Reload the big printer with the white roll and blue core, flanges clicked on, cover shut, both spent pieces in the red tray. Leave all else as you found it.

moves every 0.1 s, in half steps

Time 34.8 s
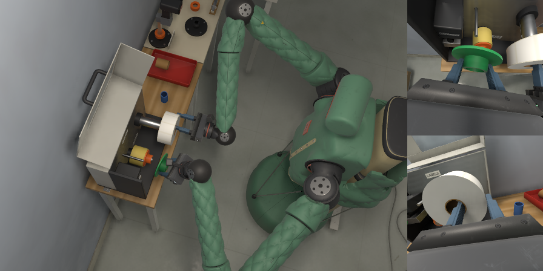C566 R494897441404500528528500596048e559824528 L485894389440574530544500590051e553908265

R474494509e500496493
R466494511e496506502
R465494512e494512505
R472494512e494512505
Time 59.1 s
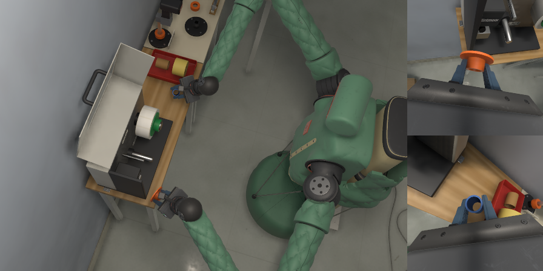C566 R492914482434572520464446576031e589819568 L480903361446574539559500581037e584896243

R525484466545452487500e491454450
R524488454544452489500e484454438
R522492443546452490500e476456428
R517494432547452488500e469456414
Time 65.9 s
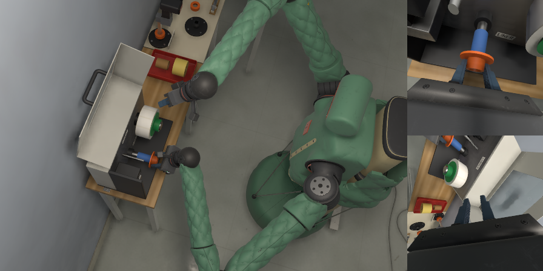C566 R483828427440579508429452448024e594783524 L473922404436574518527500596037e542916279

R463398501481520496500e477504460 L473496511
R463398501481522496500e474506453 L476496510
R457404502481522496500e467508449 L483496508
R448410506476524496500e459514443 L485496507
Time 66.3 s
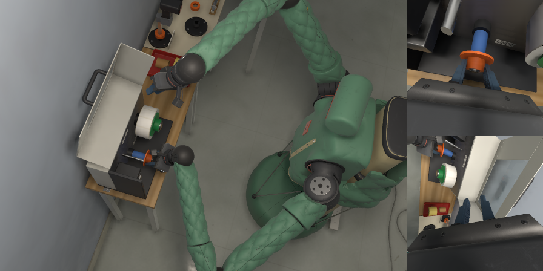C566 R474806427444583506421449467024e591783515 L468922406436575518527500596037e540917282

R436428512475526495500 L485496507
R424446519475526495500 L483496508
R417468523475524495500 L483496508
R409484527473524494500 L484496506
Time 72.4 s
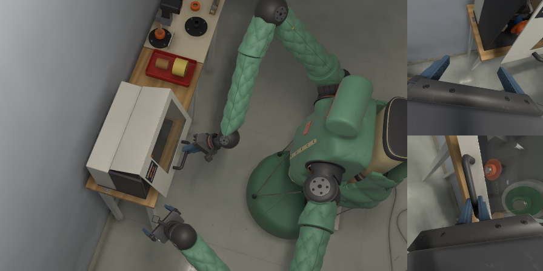C566 R504913413423564497437425518014e578791502 L478898338452577542566500575110e598889237

R453566516502502504500e437562489
R461550515501502503500e450554492
R467538513501500503500e460544492
R476528510
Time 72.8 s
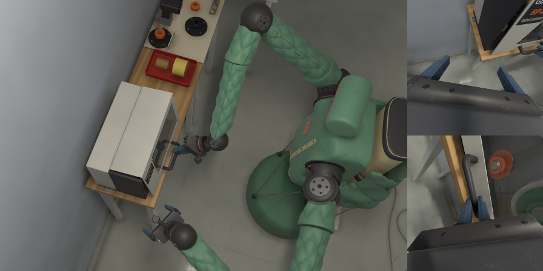C566 R494925416420561498440422517014e568800500 L478898338452577542566500575110e598889237

R483522508
R485516507500502500500
R489512505
R495510504
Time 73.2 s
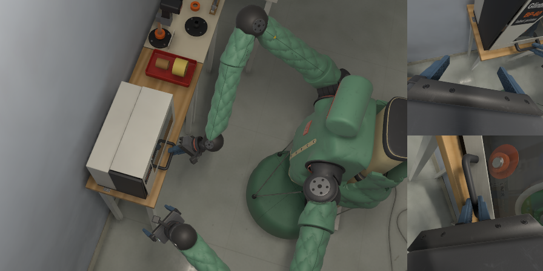C566 R490928417420560498441421517014e565804501 L478898338452577542566500575110e598889237

R496508502498500499500
R498506503
R499506502
R499506502
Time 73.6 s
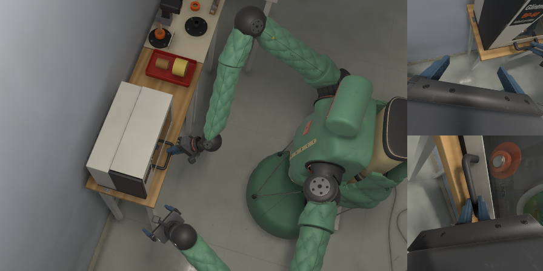C566 R488930417419559498441421517014e564806501 L478898338452577542566500575110e598889237

R499504502e490510490
R501504503
R501504503498500499516
hold
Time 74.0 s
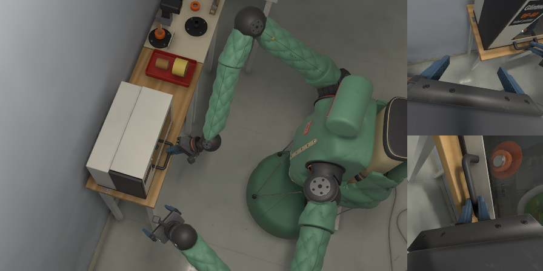C566 R488930418419559498441421517014e564806501 L478898338452577542566500575110e598888237

hold
hold
hold
hold
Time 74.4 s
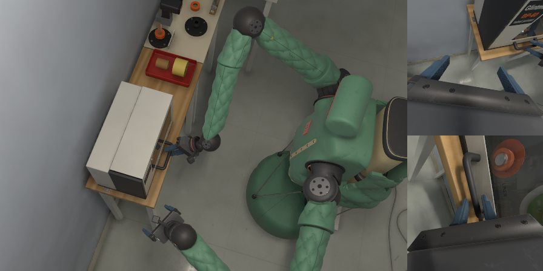C566 R487931418420560498441421517030e563806501 L478898338452577542566500575110e598889237

hold
hold
hold
hold
R513488502
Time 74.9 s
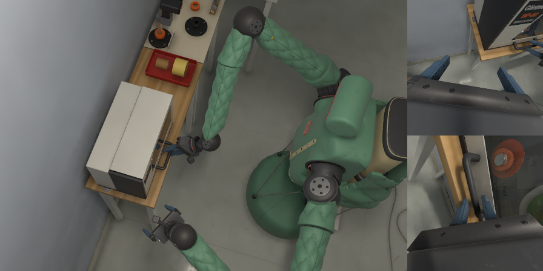C566 R488931418420560498441421518030e563806501 L478898338452577542566500575110e598888237

R529476500
R543460500498504499500e521476497
R552450499493508495526e529466500
R545442494487514491500e532466507
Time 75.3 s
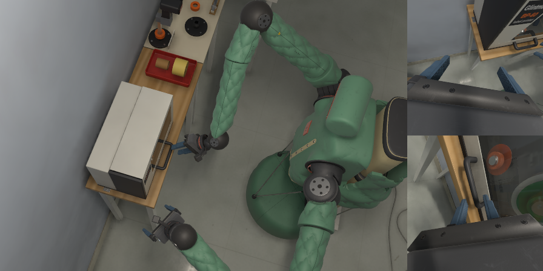C566 R497922417421562499440423523047e569800503 L478898338452577542566500575110e598889237

R534438489480518486500e528472512
R528438488480522484500
R525440488480522484540
R525446488480520486540
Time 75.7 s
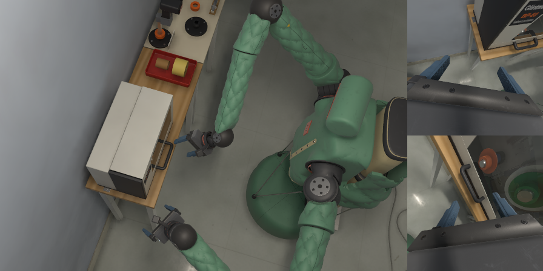C566 R502909414429570501437436543088e576793507 L478898338452577542566500575110e598889237

R521454490483516489533e512492511
R516466494488512492500e506494502
R511476495493508495500e499500497
R506488499e493506495
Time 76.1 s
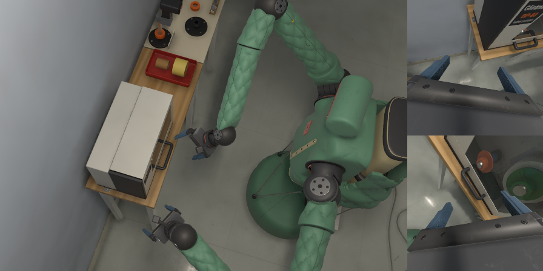C566 R505903413433574501438442553110e580791510 L478898338452577542566500575110e598889237

R503494502498500499500e492508494
R503498502
R503498502500500500500
hold
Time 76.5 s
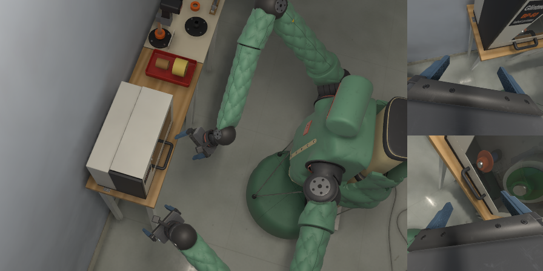C566 R505903413433574500437443553110e580791510 L478898338452577542566500575110e598889237

hold
hold
hold
hold
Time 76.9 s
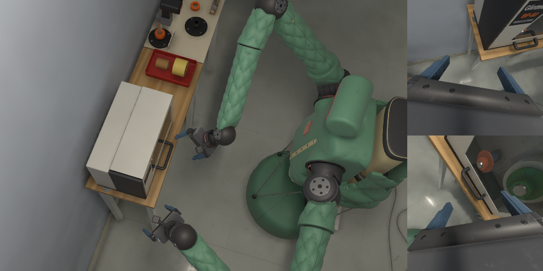C566 R505903413433574501437443553110e580791510 L478898338452577542566500575110e598889237

hold
hold
hold
hold
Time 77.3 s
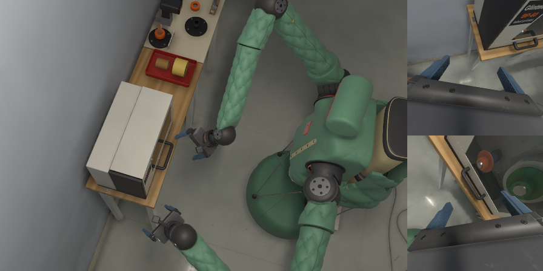C566 R505903413433574501437443553110e580791510 L478898338452577542566500575110e598889237

done
